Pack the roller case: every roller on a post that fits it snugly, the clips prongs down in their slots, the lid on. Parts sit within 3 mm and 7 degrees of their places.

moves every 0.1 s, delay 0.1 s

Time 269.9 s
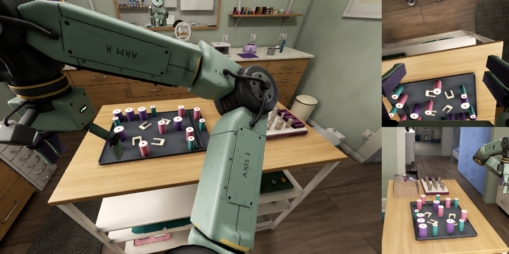C538 R445561301500600500400500501120e527534318

hold
B504499502
B513495506
B527490513
B540486519
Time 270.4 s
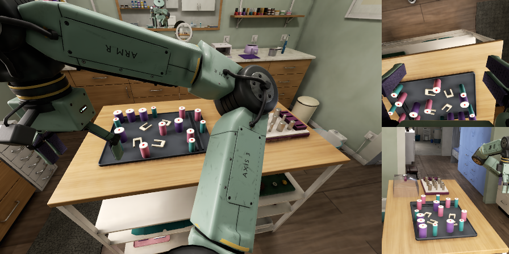C538 R445561301500600500400500501120e527534317

B549483523
B556481526
B559480528
B557481527
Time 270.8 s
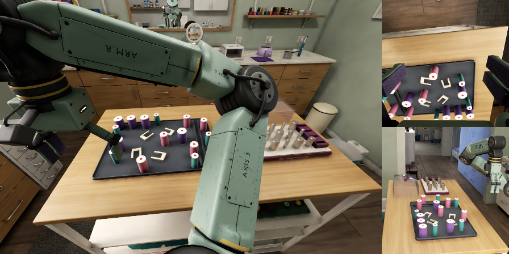C538 R445561301500600500400500501120e526534314

B553482526
B545485522
B534488517
B522492511
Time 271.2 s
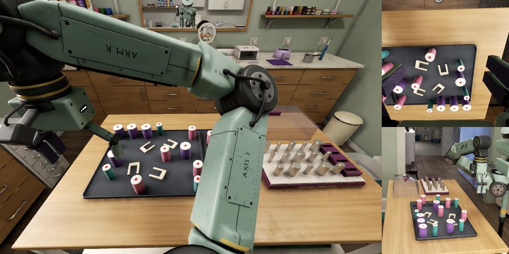C538 R445561301500600500400500501120e526534315

hold
hold
hold
hold
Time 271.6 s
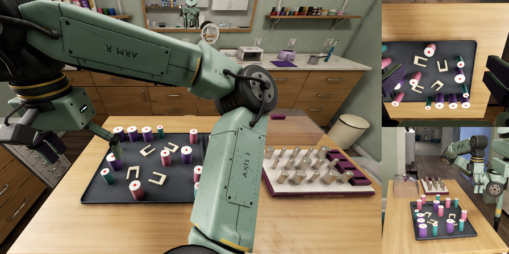C538 R445561301500600500400500501120e527534318

hold
hold
hold
R508506509500500500460
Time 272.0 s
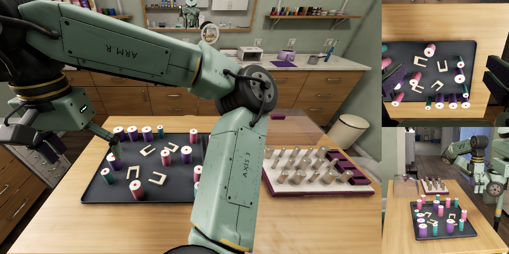C538 R445561301500600500400500501120e527534318

R516512519500502500460
R521516525500512500460
R522517526500523500460
R520514523500529500460
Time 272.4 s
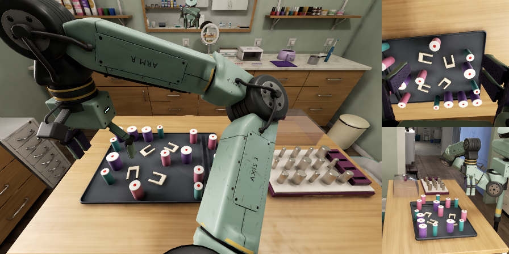C538 R451566309500600500401500513105e533539318

R516511519500531500460
R512509514500531499460
R510507511500530500462
R509506510501530500500
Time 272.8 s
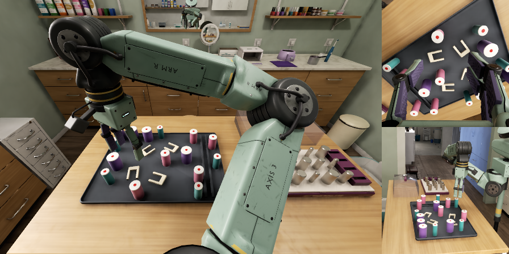C538 R458571316500600499417501556069e543538312

R509506510501531500500e509495490
R508506510500531500500e507501495
R508506510500531500500e507498493
R508506510500531500500e507501495
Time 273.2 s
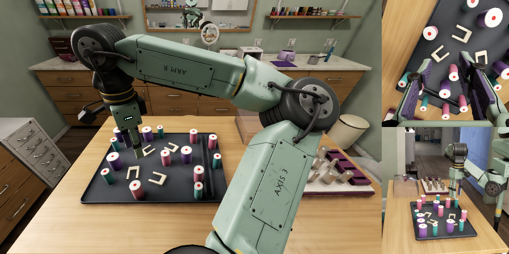C538 R462574321500600500451500587045e548536308

R508506510500531500500e507504498
R508507510500530500500e507500495
R509507511500531500500e507502496
R510507511500531500500e507507498
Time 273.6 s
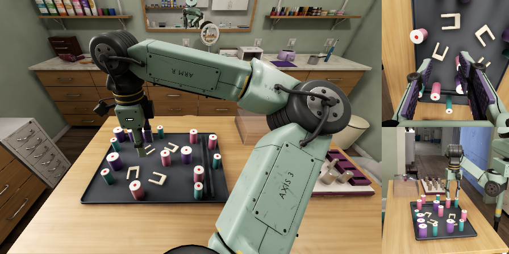C538 R465577325500600500496500600045e550537306

R511508513500531500500e507502495
R514511517501531500500e509506496
R517513520501530500500e510512499
R517515520500522500500e509512499
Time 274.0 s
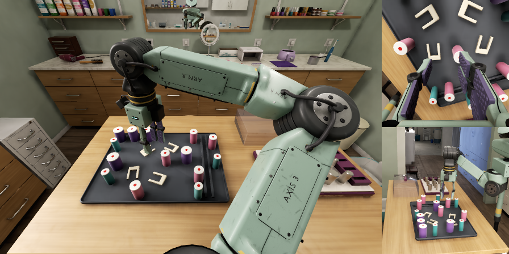C538 R471581332500600500541500591045e554539304

R515515518500514500500e508508497
R509509511500507500500
hold
hold
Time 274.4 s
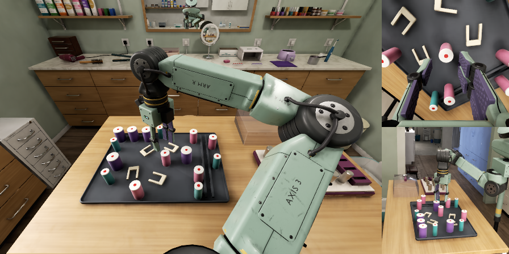C538 R476586338499600499558501582045e557543303

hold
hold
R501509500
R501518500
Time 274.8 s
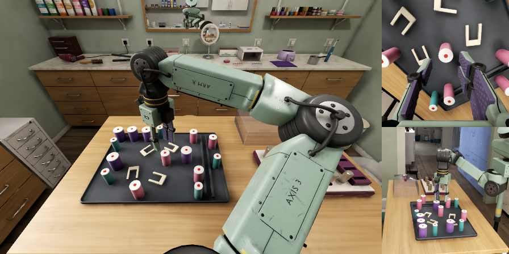C538 R476586338500600500558501582045e557543303

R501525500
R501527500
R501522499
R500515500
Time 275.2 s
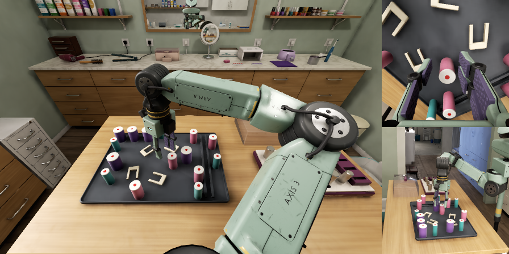C538 R476597338500600499557501582045e559547304

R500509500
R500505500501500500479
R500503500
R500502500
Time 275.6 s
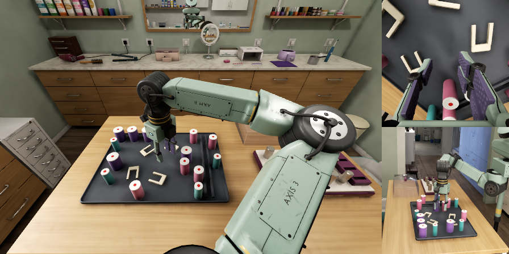C538 R476600338500600500558500582041e560549304

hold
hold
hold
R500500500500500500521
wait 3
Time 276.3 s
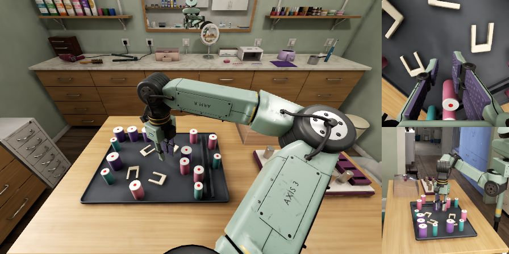C538 R476601338500600500558500582024e560549304

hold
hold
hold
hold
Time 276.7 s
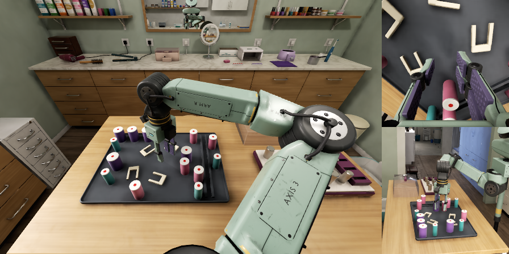C538 R476601338500600500558500582041e560549304

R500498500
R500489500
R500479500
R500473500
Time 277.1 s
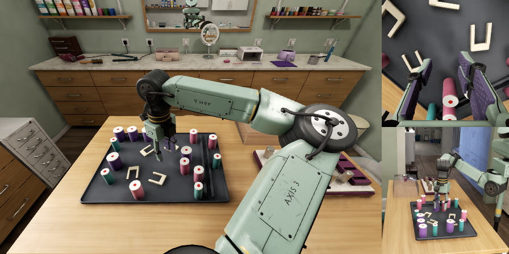C538 R476597338500600500558500582045e560548304

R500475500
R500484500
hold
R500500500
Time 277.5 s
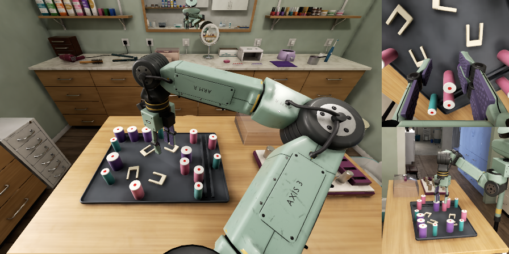C538 R476589338500600501558500582045e559544303

hold
R501500499
R509500496499506500500
R518500491499514500500
R521500489500522500500
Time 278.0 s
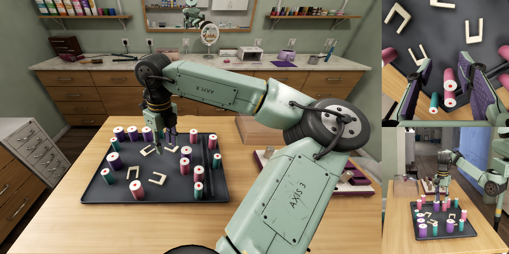C538 R479589337500600500562500578045e560544302

R520500490500528500500
R519500490500530500500e514499481
R519500490500530500500e515508485
R521500490500525500500e514506483
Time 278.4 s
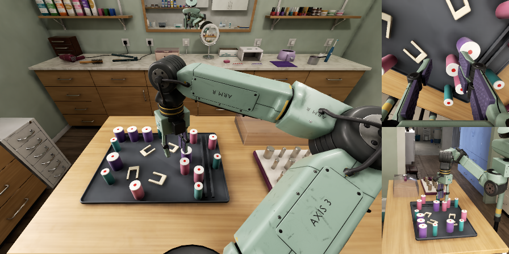C538 R487589332500600500588500547045e566542292

R520500490499518499500
R512500493499509499500
R505500498500503500500
hold
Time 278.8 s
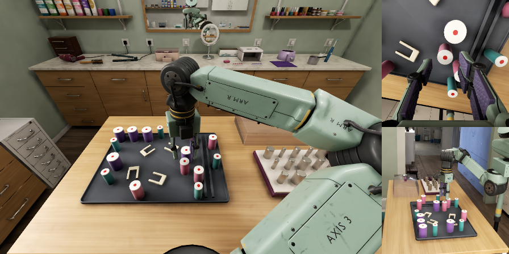C538 R494589329500600500597500526045e572543285

R500500500
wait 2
R500512500
R499524500
R499526500
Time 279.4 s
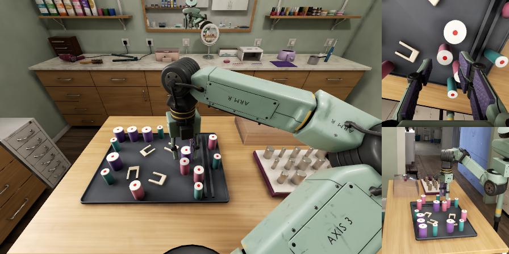C538 R494591329500600500597500526045e572544285

R500520499
R500513499
R500507500500501500479
R500503501
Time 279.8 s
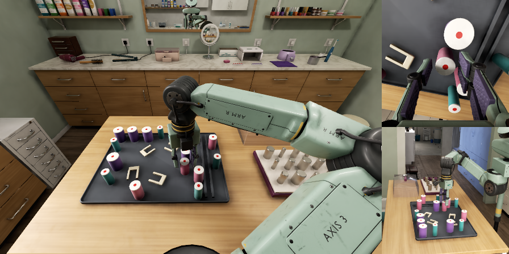C538 R494600329500600500597500526045e573547286

R500502500500500500500
R500501500
hold
hold
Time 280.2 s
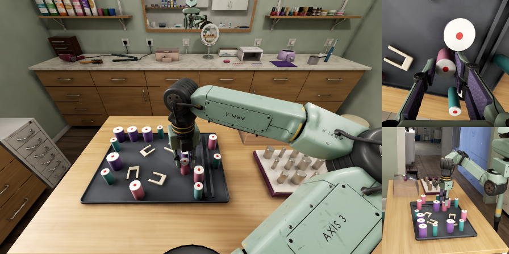C538 R494601329500600500597500526031e573548286

R500486500
R501470500500500500490
R503453499500499500500
R509445498500498500500
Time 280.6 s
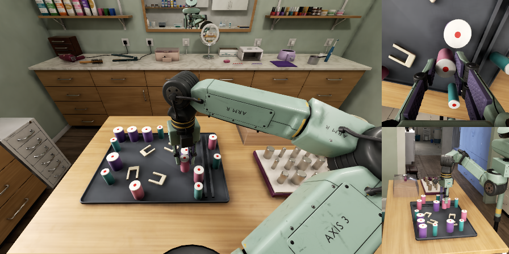C538 R494595329500600500597500526030e573545285

R530455495500494500500
R550475492499490499500
R563489490499485500500e524517458
R566497489499480499500e521508446
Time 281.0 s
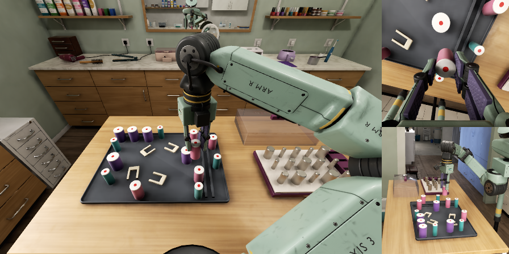C538 R506577327500600501594500534030e576543277

R566500488500476499500e514501442
R568500488500474499500e509498441
R566500489500476499500e504498447
R565500489500479499500e500496453
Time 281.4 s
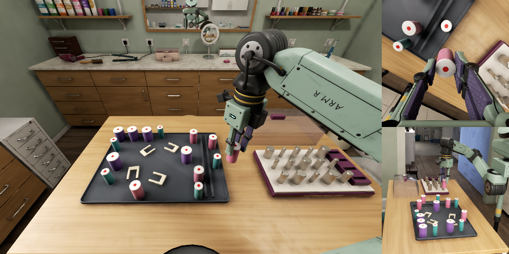C538 R534576322499600500578500563030e583546253

R566501489500483499500e499500460
R563501489500488499500e496496466
R552503491500493499500e496497475
R537504494e499502486
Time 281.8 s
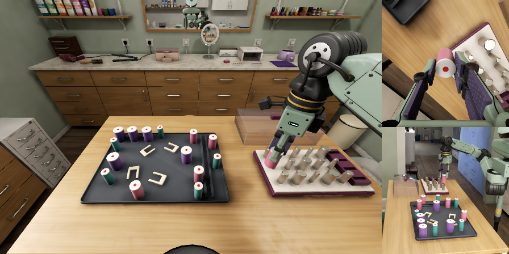C538 R558576318499600500561500579030e583545235

R520504497e500504494
R507502499
hold
R500500500
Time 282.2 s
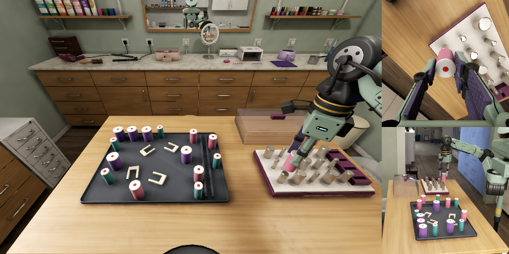C538 R572577316500600500558500582030e583546231

R500502500
R500511500
R500520499
R501525499
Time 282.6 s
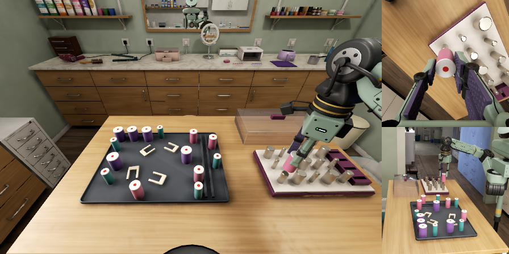C538 R572579316500600500558500582030e583547231

R500526499
R500529500
R500529500500500500510
R500518500
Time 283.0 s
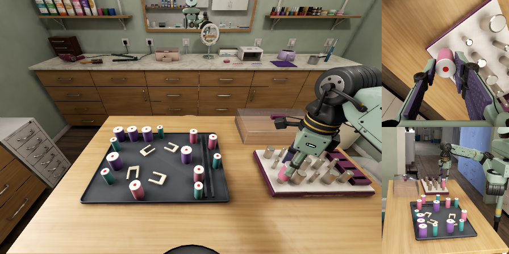C538 R572590315500600500558500582030e585552229

hold
hold
hold
hold
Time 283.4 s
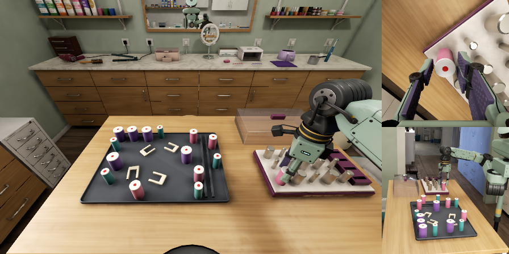C538 R572595315500600500558500582040e585555228

R500488500
R497476501500500500497
R483472507500503500500
R466476514500507500500
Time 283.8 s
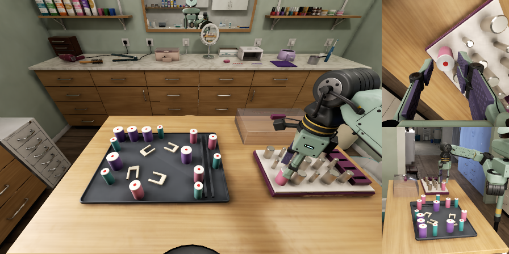C538 R571588316500600500558500581039e585552229

R453487519500512500500
R447497521500517500500e496483532
R445502521500520500500e498490538
R444504522500521501500e499499545
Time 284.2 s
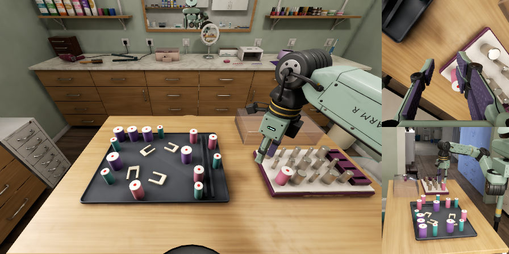C538 R550583324501600500573499568037e583543240

R444505522500518501500e496498547
R447507520500514501500e495504549
R459510515500508500500e496507539
R474513510501504501500
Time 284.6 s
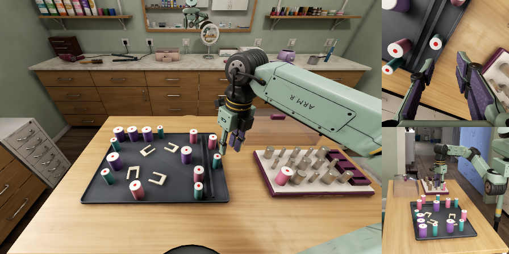C538 R527586332501600499587500548037e581543260

R488509505
R497503501
hold
hold
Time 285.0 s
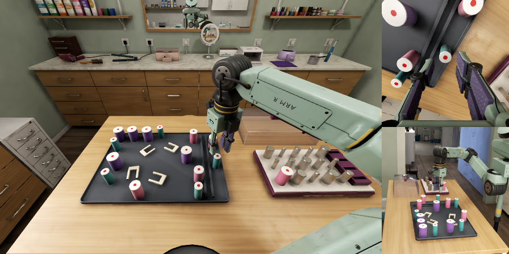C538 R522589334500600500589500547037e580544266

R500512500
R500523500
R500525500
R500520501500499500500
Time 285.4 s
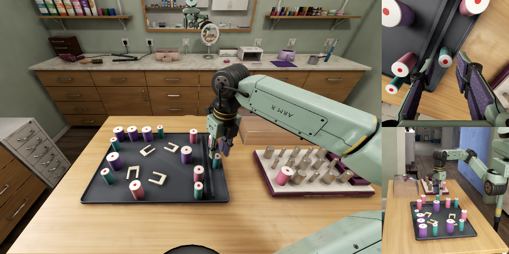C538 R522595334500600500588500547037e581546266

R500514500
R500507500500500500479
R500503500
R500502500
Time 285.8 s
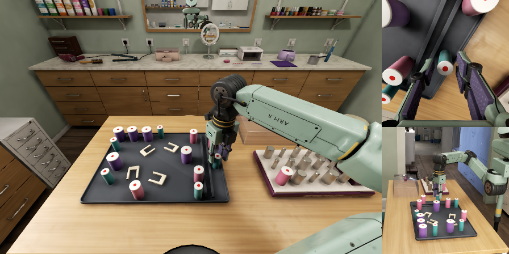C538 R522600334500600500588500547035e582549267

hold
hold
hold
hold
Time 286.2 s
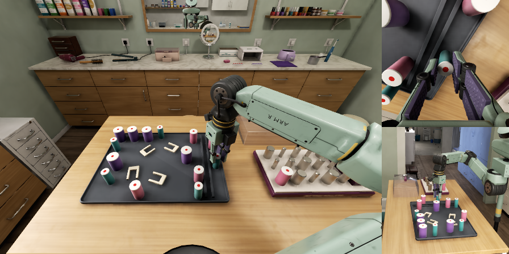C538 R522601334500600500588500547023e582549267

R500486500500500500490
R501470500
R503453499
R510446499
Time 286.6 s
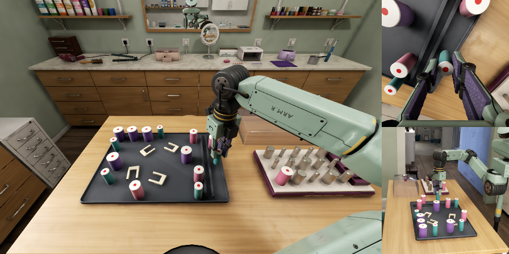C538 R523592334500600500588500547023e581546266

R529456497
R549474494
R562488492
R567497492
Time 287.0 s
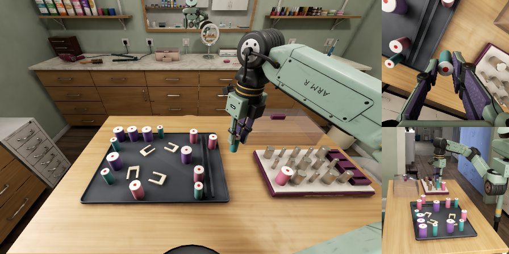C538 R538576333499600500588501547023e581542260

R566501492e505504469
R562502492e501497471
R551503493e501500480
R538506495
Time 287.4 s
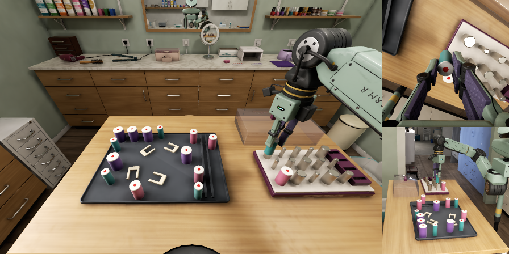C538 R564576329499600500588501547023e583545247

R520506498
hold
R501500500
hold
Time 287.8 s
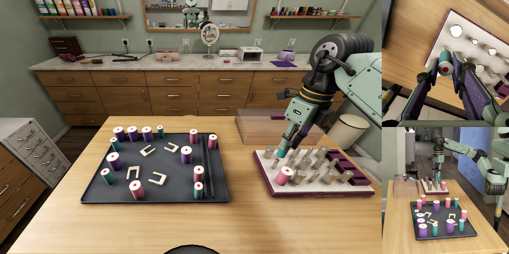C538 R572578328500600500588500547023e584547244

R500502500
R499510500
R499519499
R500524499
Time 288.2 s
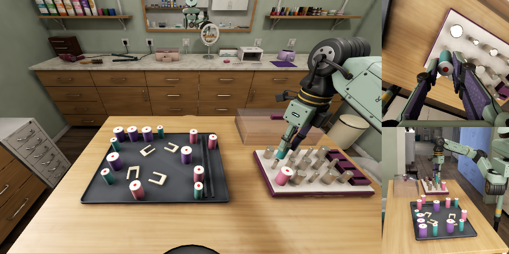C538 R572579328500600500588500547023e584548244

R500526500
R500528500e500501493
R500528500500501500510e498495492
R500517500
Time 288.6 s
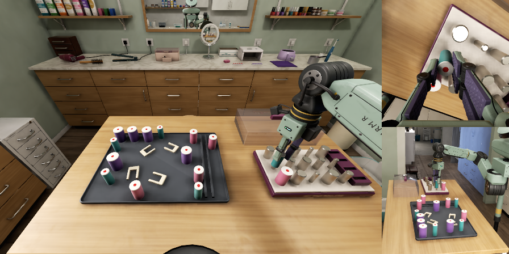C538 R571592328500600500588500547023e586551242

hold
R500500500
hold
hold
R500489500
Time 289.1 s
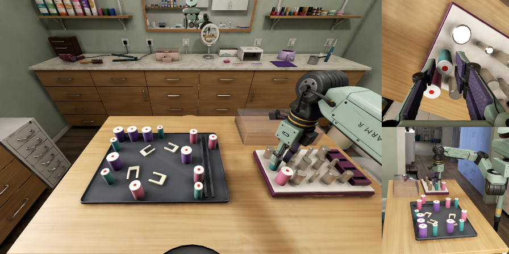C538 R572595328500600500589500546033e585551240

R497477500500499500519
R482472503
R465475507500498500500
R452486509500496499500
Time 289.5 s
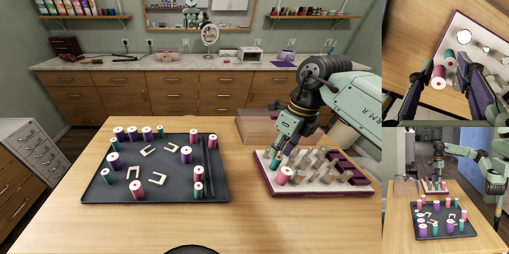C538 R566586329500600500588500547044e584547242

R445496510500494500500
R442501510500492500500e499503533
R442502510499491500500e499507539
R442502511499490501500
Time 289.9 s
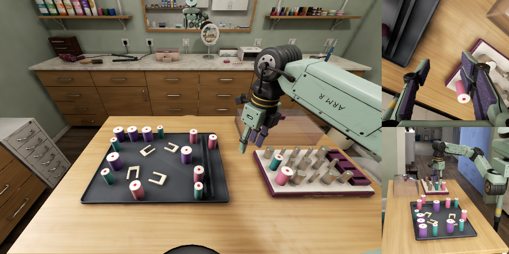C538 R543584333501600500583499556052e582543253

R441502511500489501500
R440502510500490501500
R441503510500492501500
R443504510500494501500e481499544
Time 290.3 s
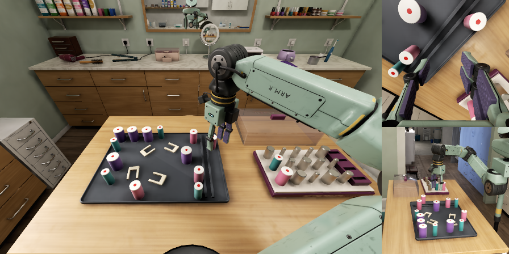C538 R521584337501600500575500566052e578541270

R446506510501495501500e481507546
R458510508e484507535
R472512505500499501500
R487508502
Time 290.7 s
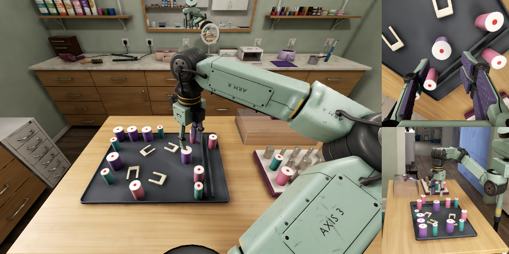C538 R497588341500600500570500572052e570541287

hold
hold
hold
R501513500
